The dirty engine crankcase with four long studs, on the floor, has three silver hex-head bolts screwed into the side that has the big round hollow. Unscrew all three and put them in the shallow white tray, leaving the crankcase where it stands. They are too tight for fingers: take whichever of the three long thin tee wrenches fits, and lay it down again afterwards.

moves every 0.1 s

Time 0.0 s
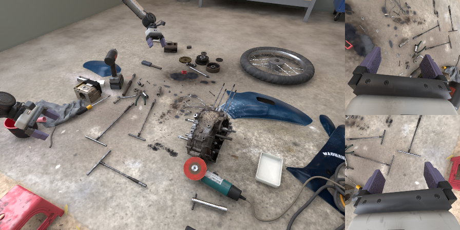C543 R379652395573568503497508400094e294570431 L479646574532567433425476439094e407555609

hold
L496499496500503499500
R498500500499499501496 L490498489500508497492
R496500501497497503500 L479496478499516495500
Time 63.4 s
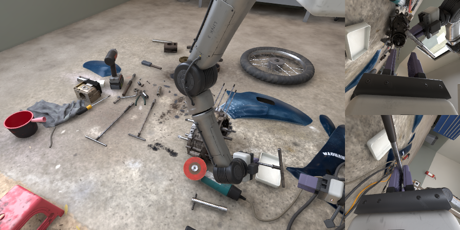C543 R582667364574542552501422562008e519582380 L614666343421525556460410484030e670588360

R498500502 L500500500494501504500
R496501504 L499501500488503508500
R495501504501500500500 L499501501483505512500
R496501503 L498501501480507514500
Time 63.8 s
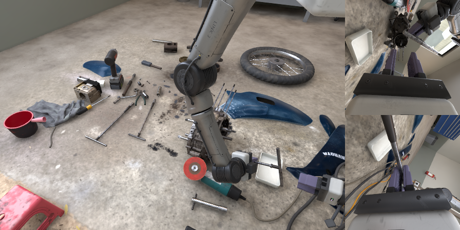C543 R580668365574542552501421562008e519582381 L614666343421525556469405499030e671588360

R497501501 L498500501478507515500
R499501501 L498500501478507516500
R500501501 L498501502479507516500
R500501502 L498501502479507515500
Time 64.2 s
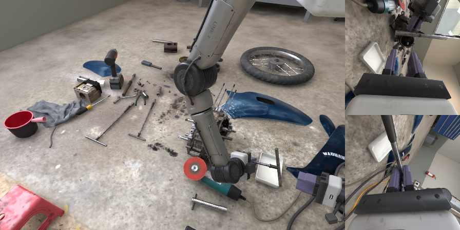C543 R580668366574542553501421562008e519582381 L613666344421525556493405532030e671588359

R499502501 L498501501478507515500
R499502501 L498501501478507515500e498500502
R500501502 L498500501478507515500
R501501501 L497500502478507516500
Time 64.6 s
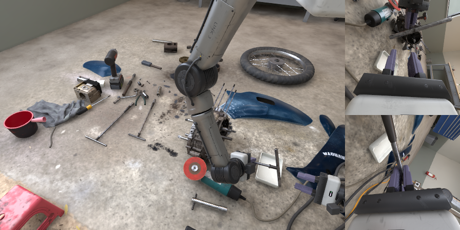C543 R580669366574542553501421561008e519583380 L612667344421525556518422560030e671588359

R502504502501499502500 L498501502478507516500
R504508502502498505500 L499501502478507515500
R505511502503497507500 L499500502478507515500
R505512502504497507500 L498500502478507516500
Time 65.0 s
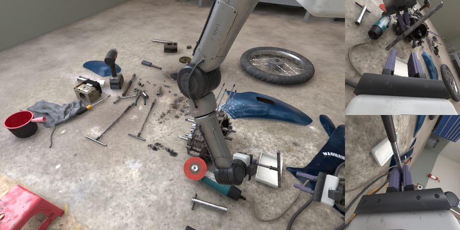C543 R581672366569545557505419559008e522584378 L612667345421525556540451578030e671588359

R505512503504497507500 L497501501479507516500
R505511502504497507500 L497501500478507515500
R503509502503498506500 L498501501478506515500
R502506502502498504500 L499501502479506515500e497500501
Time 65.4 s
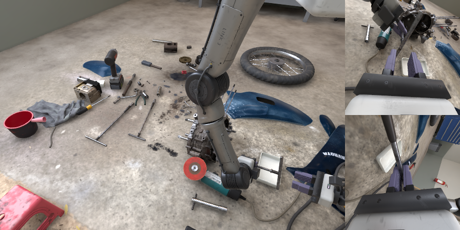C543 R583677367562548562511417554008e527586373 L611667345421525556555488583030e671588358

R501503502501499502500 L499500502482506513500
L498500502486505510500
L499500501492503506500
R500499500500500500500 L499500500497501502500
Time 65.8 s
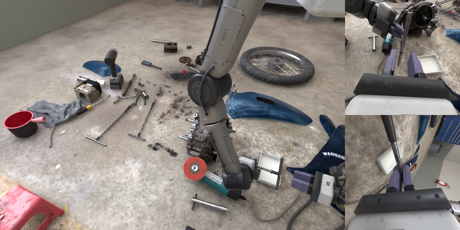C543 R584678368560549563512416554008e529586372 L610667346421525556560513579030e671588358

hold
R500500500
R500500500501500500500
hold
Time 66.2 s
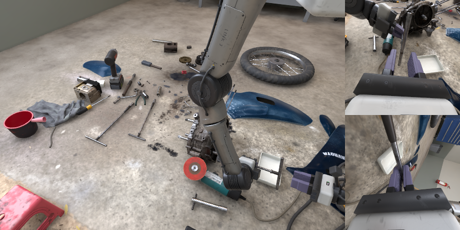C543 R584678368560549563512416553008e529586372 L610667346421525556560515578030e671588358

hold
L494502505
L487505511
L480506515
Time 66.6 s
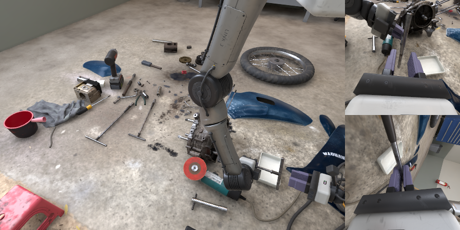C543 R584678368560549564512416553008e529586372 L608668348421525556560515578030e669588359

L476507516500499500500
L480506514
L487504510500500500470
R500500500500500501500 L495502504
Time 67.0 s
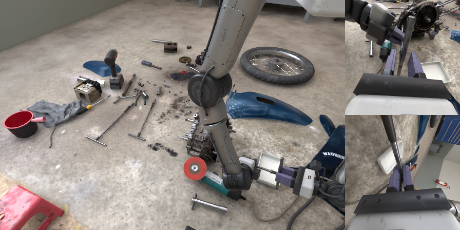C543 R584678368560549563512416553008e529586372 L600671353421525556560515579030e663588358

L499501501
hold
hold
hold
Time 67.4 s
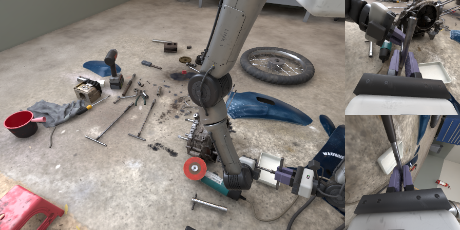C543 R584678368560549563512416553008e529586372 L599671354421525556560515579014e662588358

hold
hold
hold
hold
L500500500507498495500
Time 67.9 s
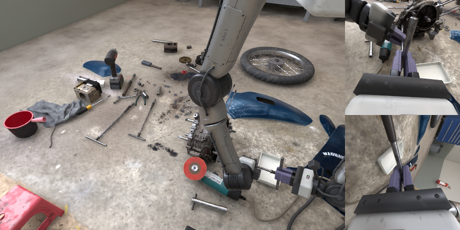C543 R584678368560549563512416553008e529586372 L599671354421525556560513579010e662588358

L500500500515495489500
L500500500519494487500
L500500500519494487500
L500500500521493485500
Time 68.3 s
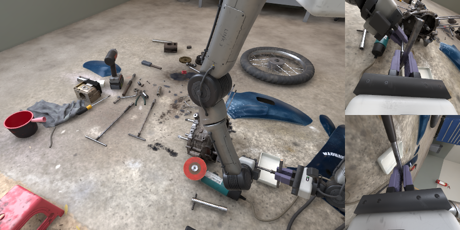C543 R584678368560549563512416553008e529586372 L599671353421525556553483583016e662588358

L500500501523493484500e496500503
L501500501525492483500
L500500501528491481500
L501501501535489476500
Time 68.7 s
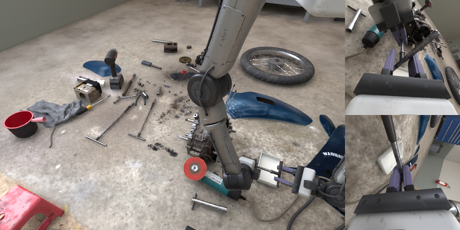C543 R584678368560549563512416553008e529586372 L599671353421525556536445575036e661588359

L501501501542487471500
L500500501546485468500
L501500501545486468500
L501500501535489476500e496499501
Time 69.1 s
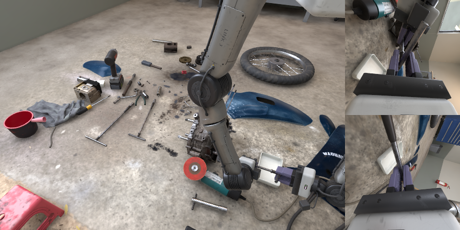C543 R584678368560549563511416554009e529586372 L600671354421525556492405531016e661588359

L499499500522493485500
L498499499511497493500
hold
hold
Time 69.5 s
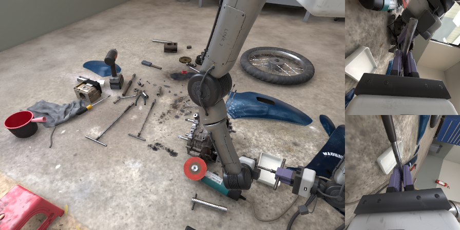C543 R584678368560549563511416554008e529586372 L600671353421525556481403517010e660588359

hold
R500500500500500500500 L500500500500500500500
hold
hold
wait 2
